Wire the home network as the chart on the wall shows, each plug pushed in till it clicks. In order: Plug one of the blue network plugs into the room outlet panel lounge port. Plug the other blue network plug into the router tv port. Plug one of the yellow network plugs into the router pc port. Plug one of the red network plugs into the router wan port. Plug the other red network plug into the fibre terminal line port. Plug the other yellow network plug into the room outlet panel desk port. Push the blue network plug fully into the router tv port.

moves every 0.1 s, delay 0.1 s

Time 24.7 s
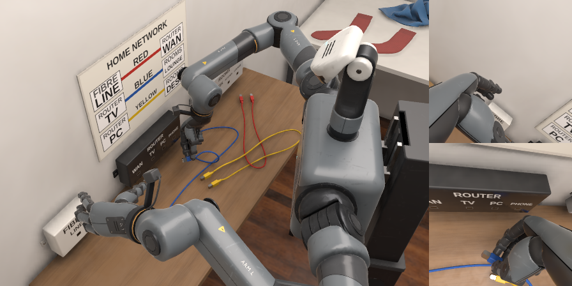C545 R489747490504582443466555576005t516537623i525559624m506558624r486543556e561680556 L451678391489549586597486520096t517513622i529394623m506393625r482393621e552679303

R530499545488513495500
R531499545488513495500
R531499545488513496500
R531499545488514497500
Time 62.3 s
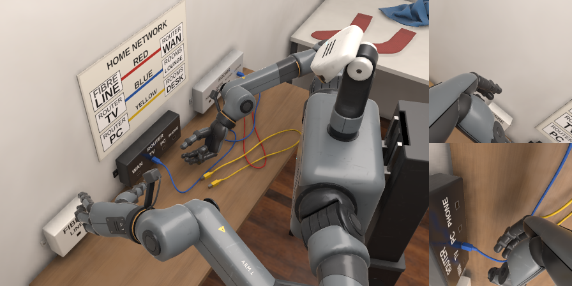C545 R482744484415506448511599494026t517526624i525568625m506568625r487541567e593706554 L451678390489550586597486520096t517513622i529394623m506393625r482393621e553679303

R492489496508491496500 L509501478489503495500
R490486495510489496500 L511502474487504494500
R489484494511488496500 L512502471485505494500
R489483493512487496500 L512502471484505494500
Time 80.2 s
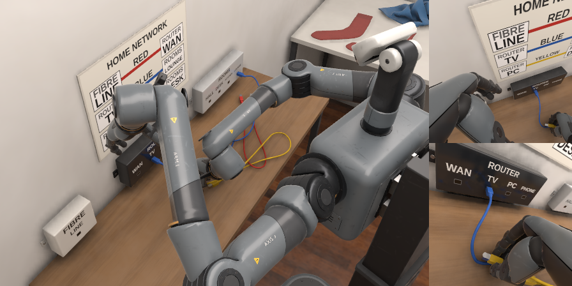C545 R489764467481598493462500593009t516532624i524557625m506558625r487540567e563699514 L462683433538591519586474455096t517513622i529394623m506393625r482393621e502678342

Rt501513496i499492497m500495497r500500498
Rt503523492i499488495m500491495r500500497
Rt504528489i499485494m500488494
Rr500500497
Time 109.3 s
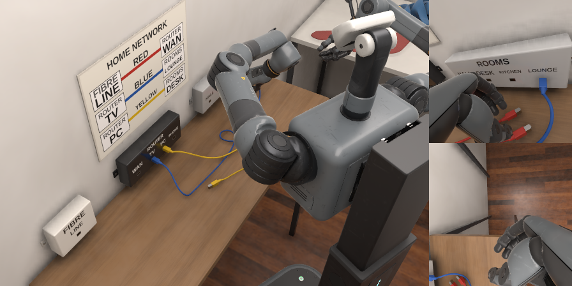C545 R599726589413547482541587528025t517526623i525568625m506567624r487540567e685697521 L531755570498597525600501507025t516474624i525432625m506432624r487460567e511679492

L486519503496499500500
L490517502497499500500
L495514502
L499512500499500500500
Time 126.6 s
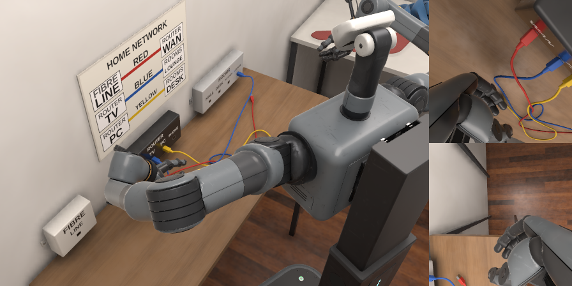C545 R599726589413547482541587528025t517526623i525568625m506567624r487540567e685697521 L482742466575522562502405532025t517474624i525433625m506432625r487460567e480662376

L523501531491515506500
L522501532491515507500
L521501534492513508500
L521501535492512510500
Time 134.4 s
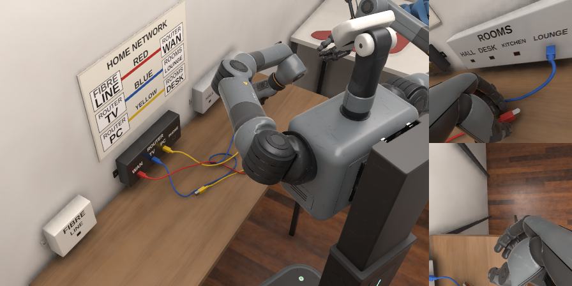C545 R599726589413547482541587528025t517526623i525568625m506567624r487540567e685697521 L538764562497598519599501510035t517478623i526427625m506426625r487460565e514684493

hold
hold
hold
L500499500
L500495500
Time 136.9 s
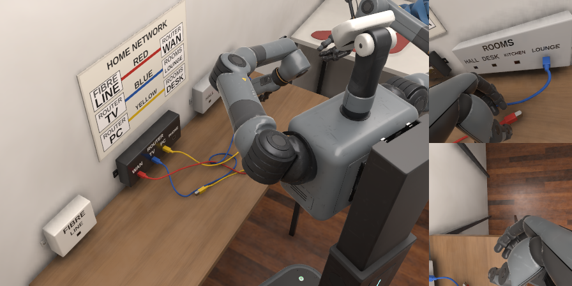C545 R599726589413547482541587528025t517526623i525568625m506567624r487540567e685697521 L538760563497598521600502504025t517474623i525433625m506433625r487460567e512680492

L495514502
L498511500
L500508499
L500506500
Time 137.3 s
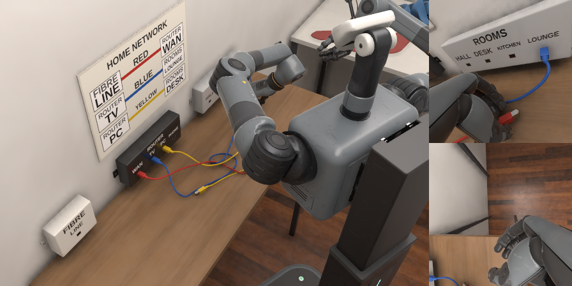C545 R599726589413547482541587528025t517526623i525568625m506567624r487540567e685697521 L537765563498598520600502503025t517474623i525433625m506433625r487460567e513683492

hold
hold
Lt500497501i500504500m500502501
Lt500495501i499506500m500504501
Lt500495500
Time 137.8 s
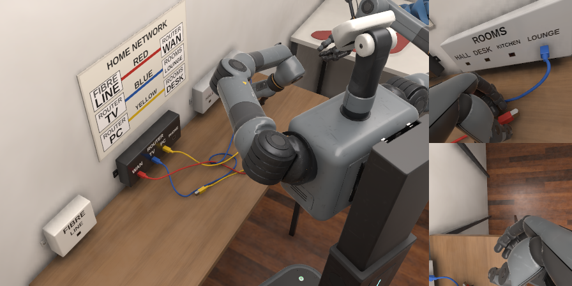C545 R599726589413547482541587528025t517526623i525568625m506567624r487540567e685697521 L537765563497598520600502503022t517473624i525434625m506434624r487460567e513683492

Lt500494499i499506499m500505500
Lt500494500i499506500m500505500
Lt500495500i499506500m500505500
Lt500501500i500499500m500504500
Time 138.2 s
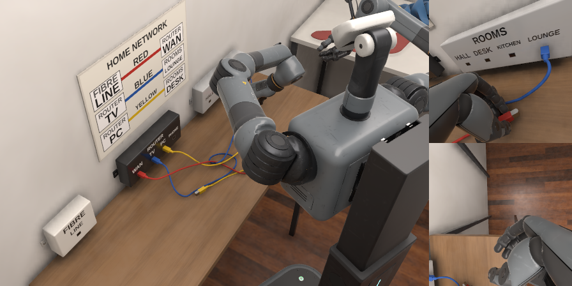C545 R599726589413547482541587528025t517526623i525568625m506567624r487540567e685697521 L537765563497598520600502503011t516467624i525441625m506439624r487460567e513683492

Li500499499m500504500
Lm500505500
Lm500502501
Lt501489497i500505499m500502499r500500499
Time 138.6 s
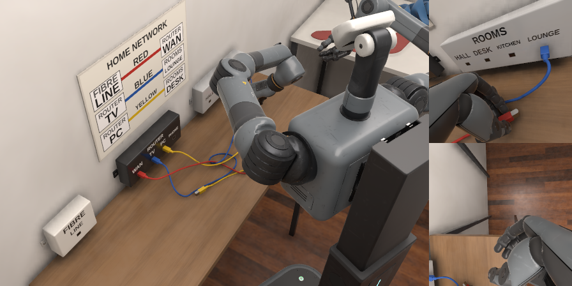C545 R599726589413547482541587528025t517526623i525568625m506567624r487540567e685697521 L537765563497598520600502503011t517469624i525440624m506443624r487460567e513683492

Lt502479493i499510497m500506496r500500497
Lt503473489i499513495m500510494
Lt503476490i499513495r500500497
Lt503477491r500500497
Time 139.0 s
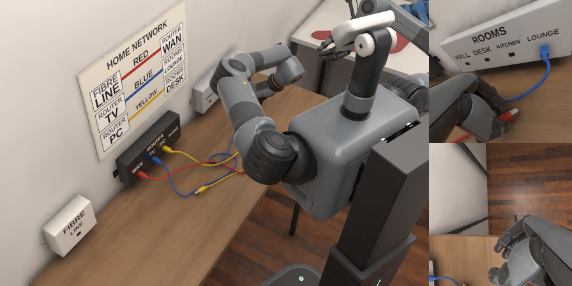C545 R599726589413547482541587528025t517526623i525568625m506567624r487540567e685697521 L537765563497598520600502503006t516464623i525442624m506443623r487460564e513683492

Lr500500497
Lr500500497
L501500500
L502496499r500500497
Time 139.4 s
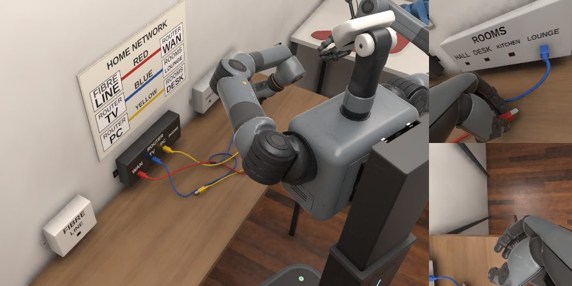C545 R599726589413547482541587528025t517526623i525568625m506567624r487540567e685697521 L537765563498598520600502503006t516464623i524442624m506443623r487460561e513683492

L504491498
L509486498500501500500t503484495i499509497m500507497r500499498
L517486497500503500500t503485495
L528489497500506500500r500499499
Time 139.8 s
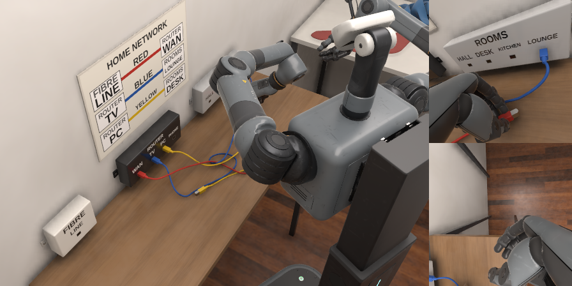C545 R599726589413547482541587528025t517526623i525568625m506567624r487540567e685697521 L540761563498598520600502501006t516465623i525442624m506442623r487459558e514680492

L535493498500508500500r500499499
L540496497500509500500
L541497493500510500500
L539498485500511500500
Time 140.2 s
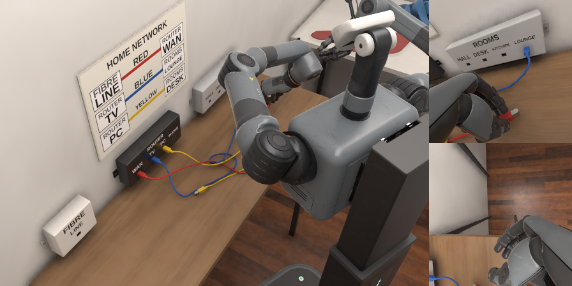C545 R599726589413547482541587528025t517526623i525568625m506567624r487540567e685697521 L556758561500598520599502489006t517465623i525442624m506442624r487458557e522679494

L535498478500511500500e506500501
L532499472500511499500e500501500
L528499468500511499500e500497500
L519498464500508500500e497493499
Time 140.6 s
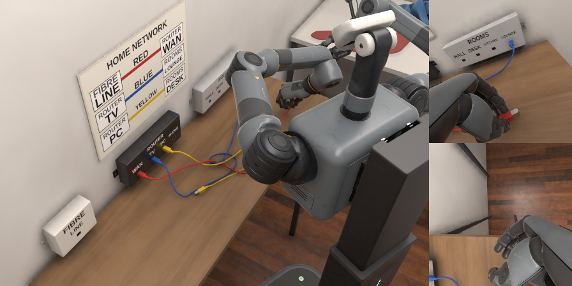C545 R599726589413547482541587528025t517526623i525568625m506567624r487540567e685697521 L571758551504598520596501473006t517465623i525442624m506442624r487458557e523678494

L510497462500504500500t502483494i499510496r500499499e492493498
L499495461499500500500e489495498
L491495460499496500500t503481493i499512496m500509496
L487495462499495500500t503478491i499512495m500510495
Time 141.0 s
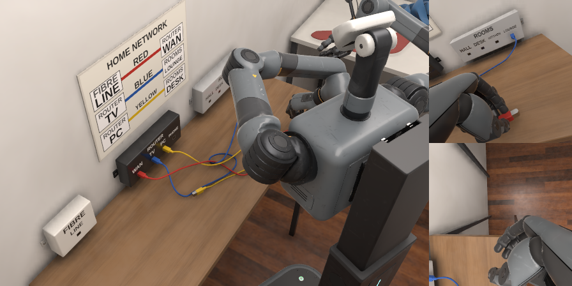C545 R599726589413546482541587528025t517526623i525568625m506567624r487540567e685697521 L574756535505598520595502469006t516465623i524442624m506442624r486457556e518675493

L487496466499495500500t504477491i499513495
L490497475500496500500
L494498484499497501500
L497499492499498501500t504480493i499511496m500509496
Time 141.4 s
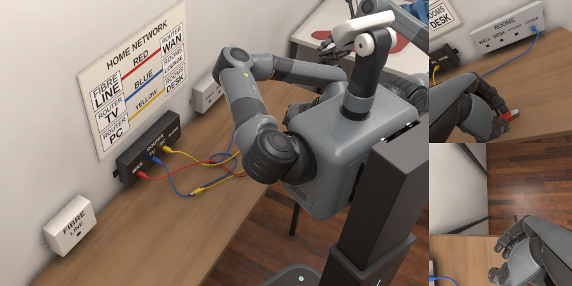C545 R599726589413546482541587528025t517526623i525568625m506567624r487540567e685697521 L569754522504598520597501474006t516465623i524442624m506443624r486457556e514674492

Lt503485495i499509497m500507497
hold
hold
B500500502
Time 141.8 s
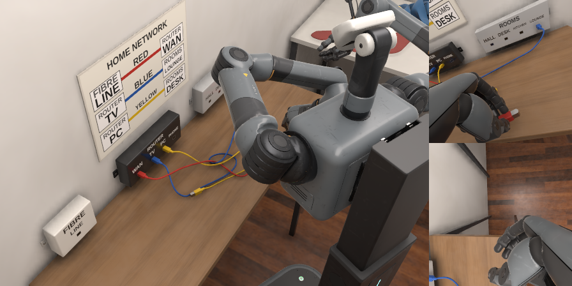C545 R599726589413547482541587528025t517526623i525568625m506567624r487540567e685697521 L569754521503598520597502476006t516465623i524442625m506442624r486457556e514674492

B497500511
B491500527
R498499499 L499500499 B485499546
B481499559
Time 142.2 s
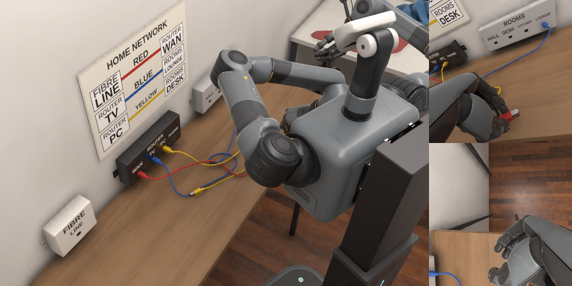C545 R590726587415546476538587531025t517526623i525568625m506567624r487540567e680697525 L565755517502598519598502483006t516465623i524442625m506442624r486457556e512674484

R498498497 L498499498 B480499563
B481499558
B485499547
B490500530
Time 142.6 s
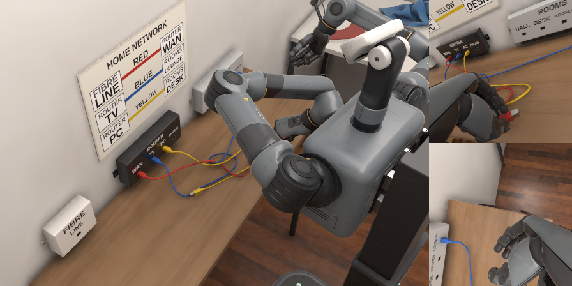C545 R568726578420547461533587538025t517526623i525568625m506567624r487540567e668697534 L555754504498598520600502500006t516465623i524442625m506442624r486457556e509674463

L501500501 B496500511
R501501502
hold
R501500500
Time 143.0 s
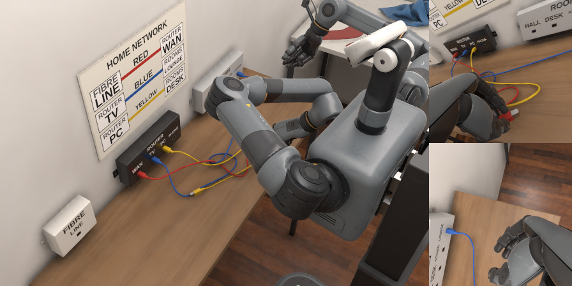C545 R566726577421547460532587538025t517526623i525568625m506567624r487540567e667697534 L555754503498598520600502502006t516465623i524442625m506442624r486457556e510674461

hold
hold
hold
hold
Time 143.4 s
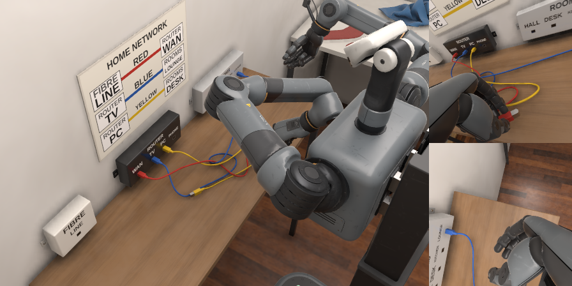C545 R566726577421547460532587538025t517526623i525568625m506567624r487540567e667697534 L555754503498598520600502502006t516465623i524442625m506442624r486457556e510674461

L492492493500498497500e490491492
L483483486500496494500e480477482
L476476479500494491500t503483495i499511496e469475471
L471472475500493490500t503481493i499512495m500509496e459482460
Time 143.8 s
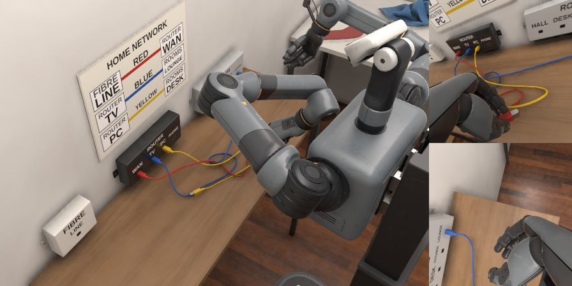C545 R566726577421546460532587538025t517526623i525568625m506567624r487540567e667697534 L549748498505598520600494507006t516465623i524442624m506442624r486457556e501666454

L468469473500493489500t504478491i499513494m500510495
L467468473500492489500t504477491i499514494
L467468472501492488500
L468469472501492488500
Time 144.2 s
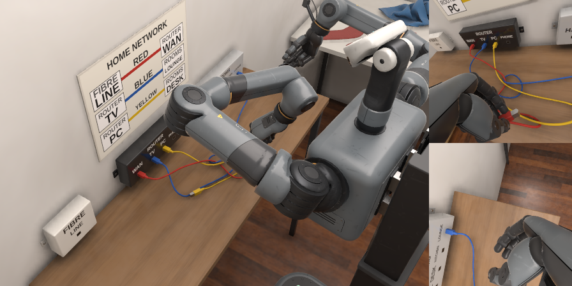C545 R566726577421546460532587538025t517526623i525568625m506567624r487540567e667697534 L536734486519595523595477518006t516465623i524442624m506443624r486457556e484661430

L467472471502492488500
L465477469502491488500
L463485468502491487500
L461492467503491487500
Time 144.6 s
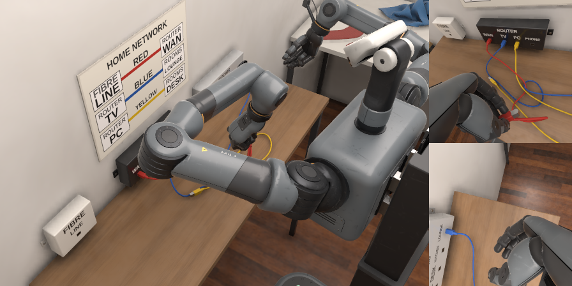C545 R566726577421546460532587538025t517526623i525568625m506567624r487540567e667697534 L522725473534590529586458529006t516465623i524442624m506443624r486457556e476662397

L460497465504490487500
L459499464504490487500
L459500464505490486500
L459500464506490487500t504480493i499512495m500509496
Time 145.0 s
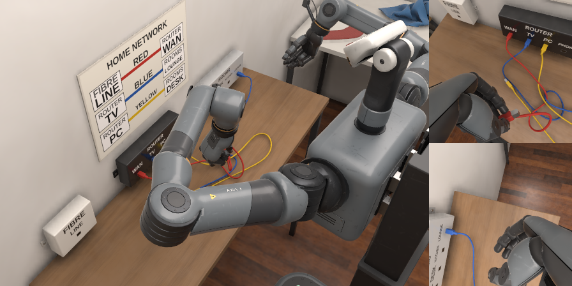C545 R566726577421546460532587538025t517526623i525568625m506567624r487540567e667697534 L505723459546579541570439537006t516465623i524442624m506443624r486457556e486665361

L460501464506490487500t503485495i499510496m500506497
L460501464506490487500
L460500464507490488500
L459501464508489488500
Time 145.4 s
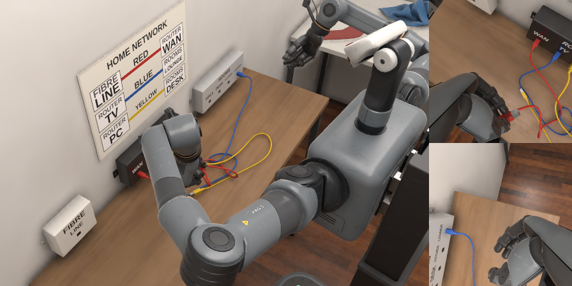C545 R566726577421546460532587538025t517526623i525568625m506567624r487540567e667697534 L488723443552564556551424539006t516465623i524442624m506443624r486457556e505661343

L460501464508490488500
L461502464509490488500e518500489
L463507465509490489500
L464512466509491490500
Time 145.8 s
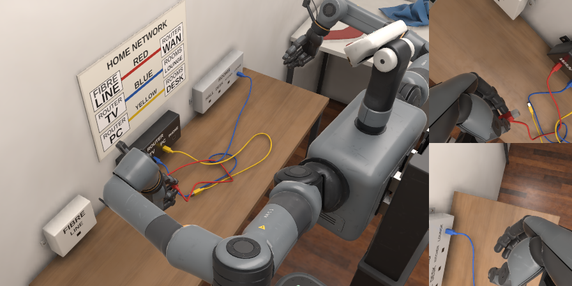C545 R566726577421546460532587538025t517526623i525568625m506567624r487540567e667697534 L471724429552546572530411535006t516465623i524442624m506443624r486457556e513660338

L466520468509491491500
L467526470509491491500t503483494m500507497
L469531472509492492500t504481493i499512495m500508496
L469533471509492492500t503483494i499511496m500507497
